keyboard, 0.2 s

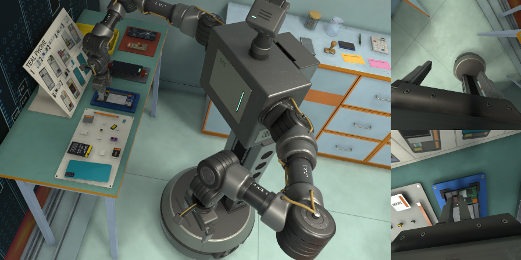R -254 1179 1110, 0 100 0, 13 0 99, 15. L 147 971 432, 0 100 0, -46 0 89, 110. Base. Camera 2011, 12 77 63, 99 -15 0

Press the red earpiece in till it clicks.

R> r3 z10
